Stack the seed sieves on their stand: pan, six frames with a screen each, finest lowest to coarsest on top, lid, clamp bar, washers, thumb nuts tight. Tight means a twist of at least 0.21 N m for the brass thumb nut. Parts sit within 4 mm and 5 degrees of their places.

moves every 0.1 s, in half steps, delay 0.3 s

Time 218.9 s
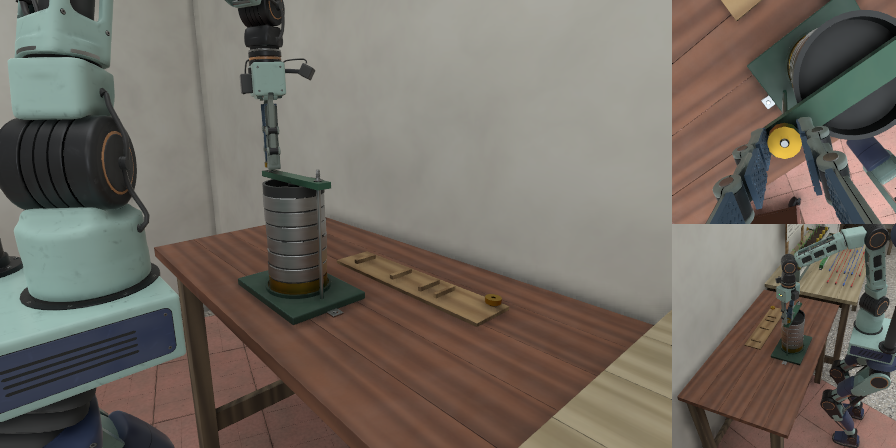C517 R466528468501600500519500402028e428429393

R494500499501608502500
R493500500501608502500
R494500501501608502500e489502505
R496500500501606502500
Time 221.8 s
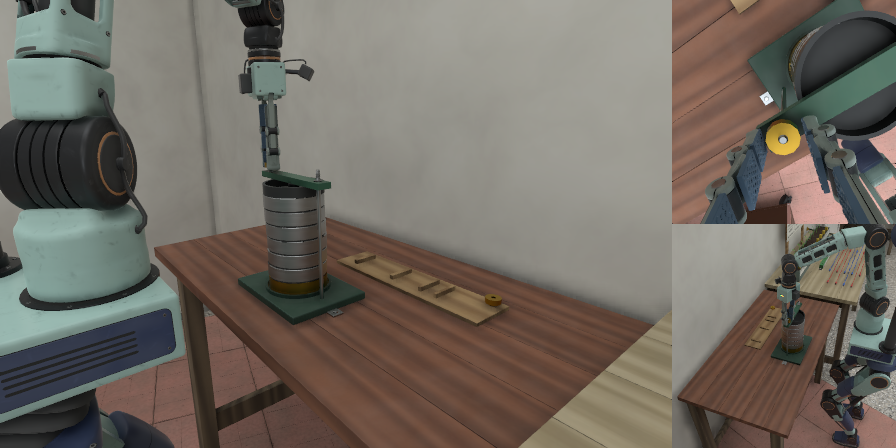C517 R465528468500600500544500410037e429429393

R498500501499392498500
R502500499501394497500
R500500500500394500500
R500500500500392500500
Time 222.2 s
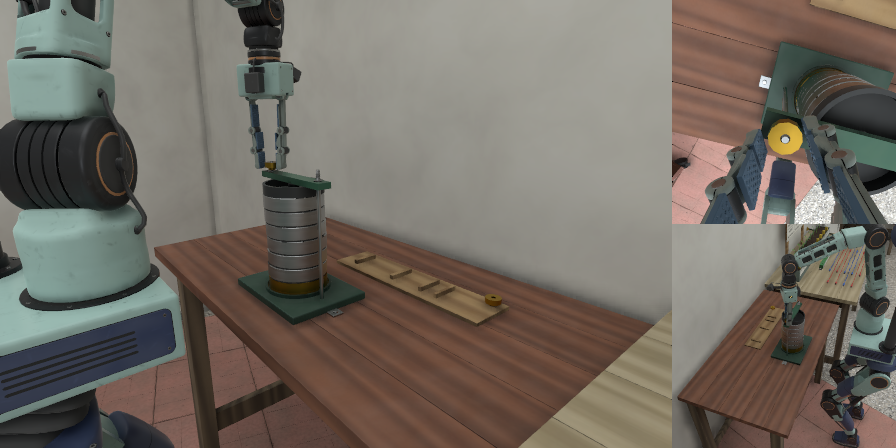C517 R465528468500600500596500472037e429429393

R501500502500394500500
R500500500499394498500
R500500500499392498500
R500500500500392500500
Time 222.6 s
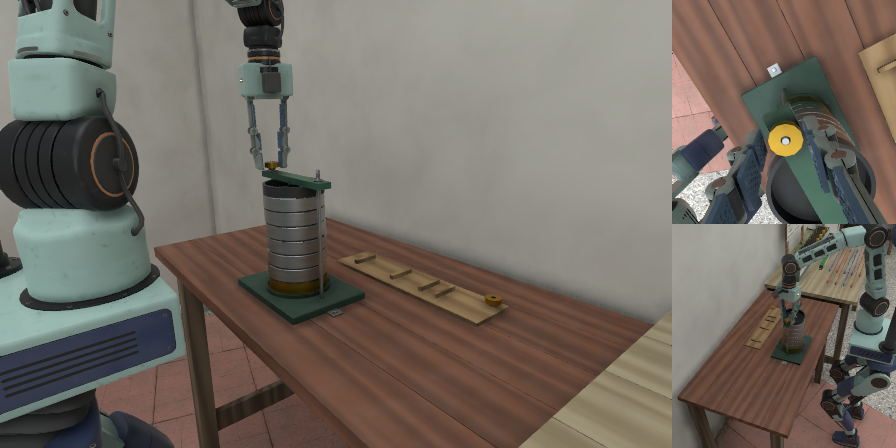C517 R465528468500600500586500551037e430429392

R500500500500394500500
R500500500500394500500
R500500500500392500500
R500500500500392500500
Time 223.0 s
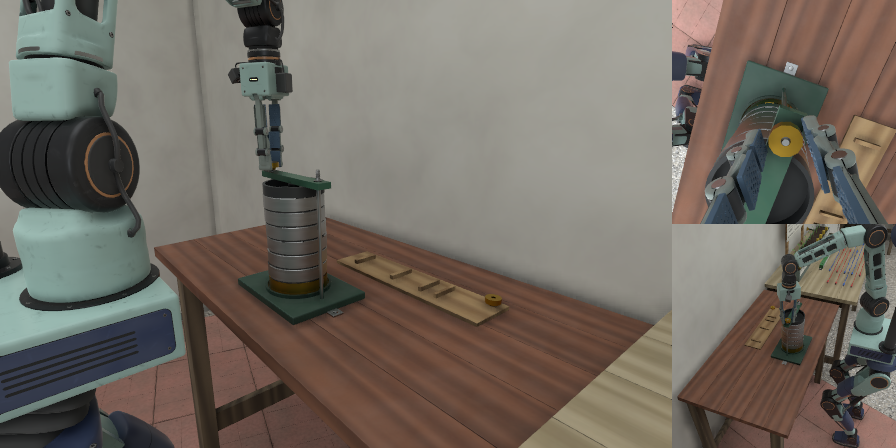C517 R465528468500600500521500598037e431429392

R500500500499394498500
R500500500499400498500
R500500500500438500500
hold
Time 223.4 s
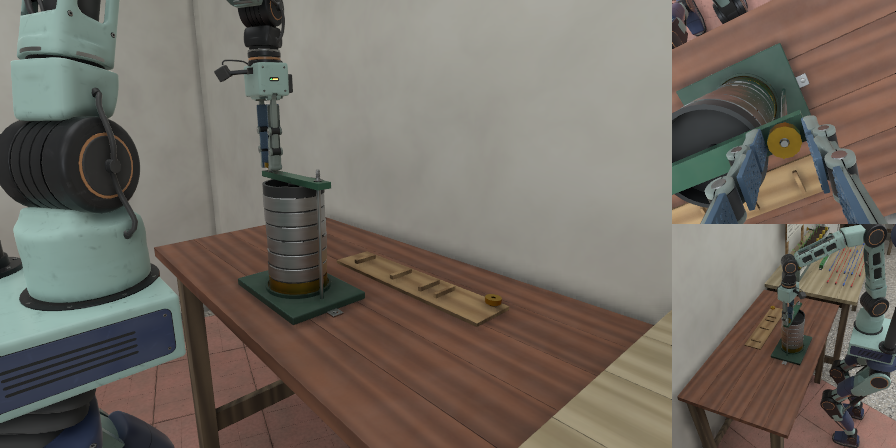C517 R465528468500600500443500582037e432429391

R500500500500498500500
R500500500500500500500
hold
R500500500500500500463
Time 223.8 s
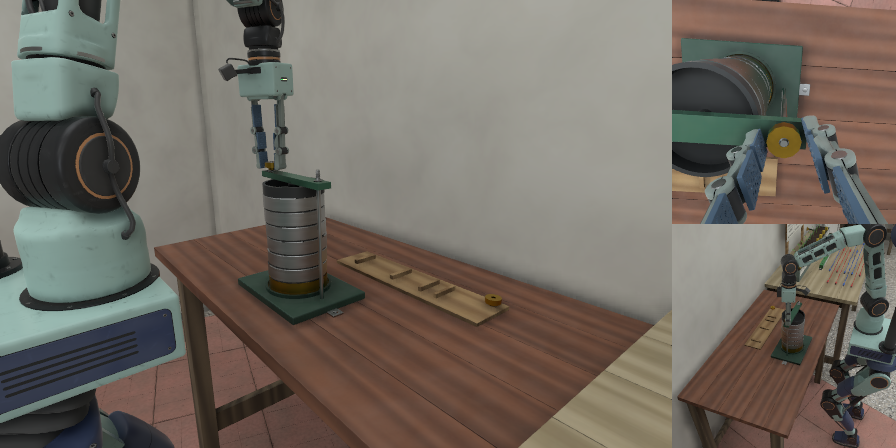C517 R465528468500600500417500555037e433429391

hold
hold
hold
hold
hold
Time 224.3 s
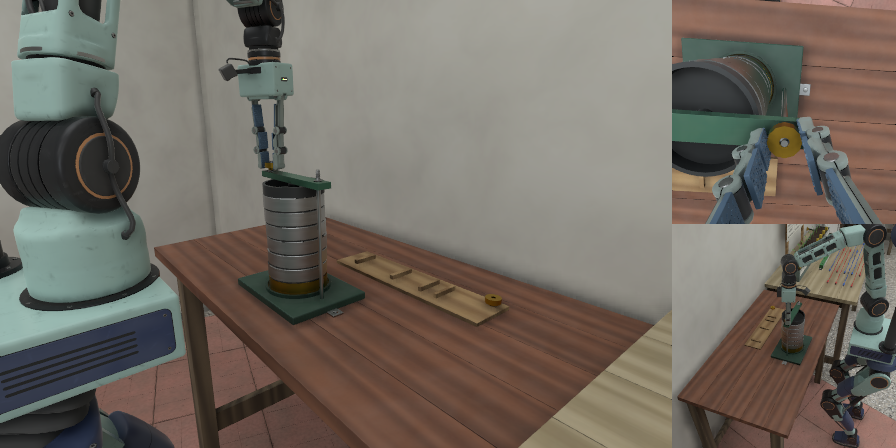C517 R465528468500600500416500555028e433429391

R500500500500508500500
R500500500500546500500
R500500500500586500500
R500500500503604501500e489498502
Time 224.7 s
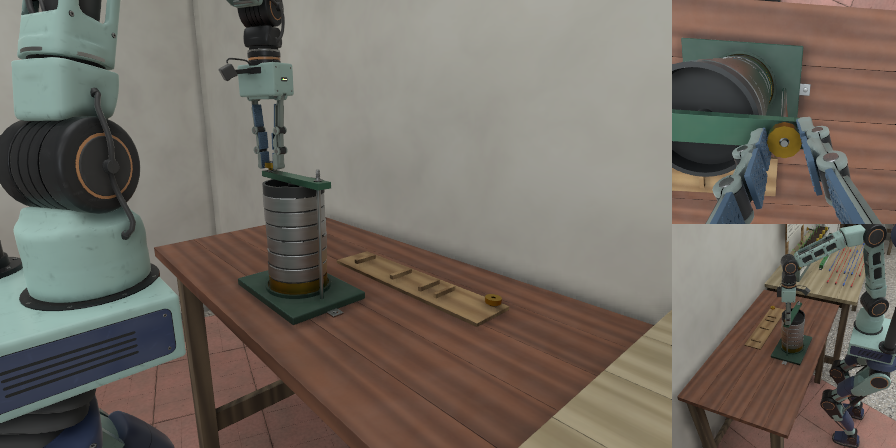C517 R465528468500600500417500556028e433429391

R500500500503608501500
R500500500500608500500
R499500498501608502500
R501500497501606502500
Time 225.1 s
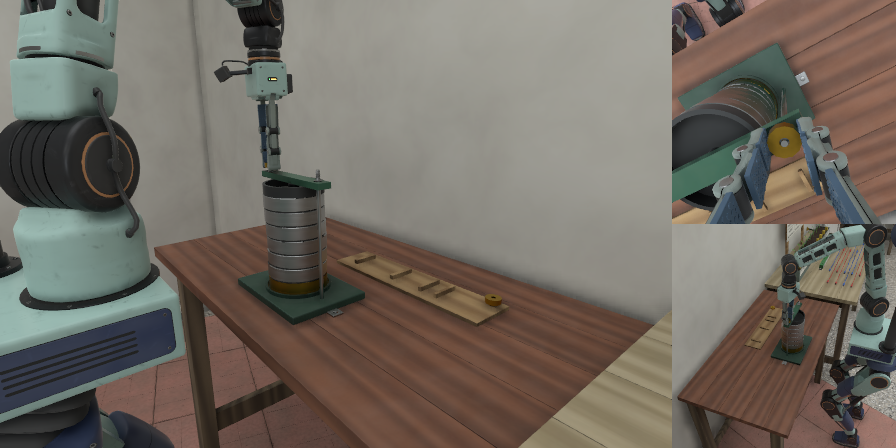C517 R465528468500600500467500594028e432429391

R501500497501608502500
R501500497500608500500
R501500497500608500500
R500500496500608500500
